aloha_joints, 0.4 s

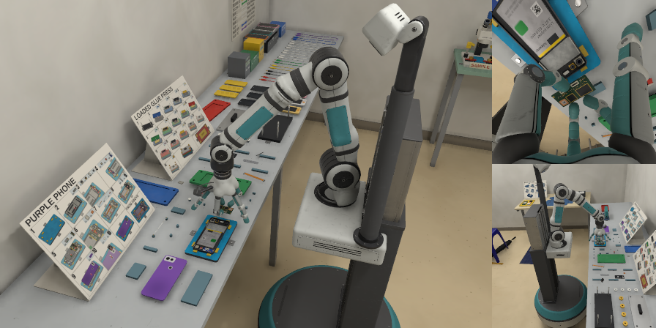R joints -18 6 130 -1 44 111, 425 116 56, 0 -2 -100, -4 -100 2, 32, tips 0 -25 133, 100 -32 140, 14 19 133, -14 19 133, -93 -30 143. Torso joints 521. Base. Camera 33 1184 1033, 23 -79 -57, -96 -29 1
[-0.313, 0.111, 2.271, -0.020, 0.768, 1.943, 0.20, 0.000, -0.025, 0.133, 0.100, -0.032, 0.140, 0.014, 0.019, 0.133, -0.014, 0.019, 0.133, -0.093, -0.030, 0.143, 0.521, 0.000, 0.000, 0.000]

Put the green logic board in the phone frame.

[-0.422, 0.218, 2.205, -0.004, 0.722, 2.041, 0.11, 0.000, -0.021, 0.130, 0.102, -0.033, 0.139, 0.015, 0.015, 0.131, -0.015, 0.015, 0.131, -0.093, -0.030, 0.143, 0.521, 0.000, 0.000, 0.000]
